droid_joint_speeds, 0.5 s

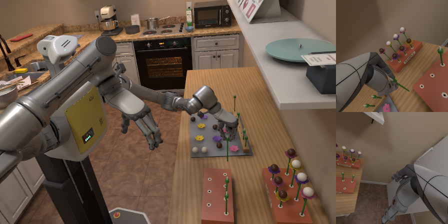R joints 111 76 -64 120 -88 103 -95, 464 -199 1348, 0 0 -100, 95 -32 0, 104, tips 9 -10 133, 25 112 135, 7 113 135, -11 113 131. L joints 38 39 -30 114 32 -91 44, 670 221 1031, 0 0 -100, -100 9 0, 3, tips 16 -37 134, 17 -63 135, 7 -49 67, -11 -46 60. Torso joints 798. Base. Camera 754 -713 1776, -31 79 -53, 95 30 -11

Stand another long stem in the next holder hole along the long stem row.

[0.00, 0.00, 0.00, 0.00, 0.00, 0.00, 0.00, 0.00, 0.000, 0.000, 0.000, 0.000, 0.000, 0.000, 0.000, 0.000, 0.000, 0.000, 0.000, 0.000, 0.19, -0.30, -0.28, -0.15, -0.12, 0.02, 0.06, 1.00, 0.000, 0.000, 0.000, 0.000, 0.000, 0.000, 0.000, 0.000, 0.000, 0.000, 0.000, 0.000, 0.001, 0.000, 0.000, 0.000]
